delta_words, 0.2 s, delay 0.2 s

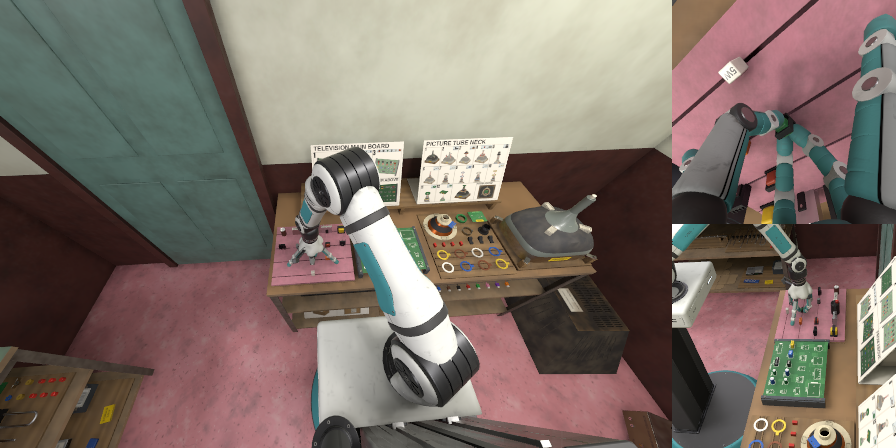R -99 870 484, 0 100 0, -7 0 100, 10, tips 0 -14 146, 101 -33 139, 7 11 146, -7 11 146, -101 -33 139. Base. Camera 909, 0 79 61, 100 0 0

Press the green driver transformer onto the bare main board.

R right 59 up 44 away 10 tipaway 0 close 10t500524483i493502504m488482486r511481486l501500501
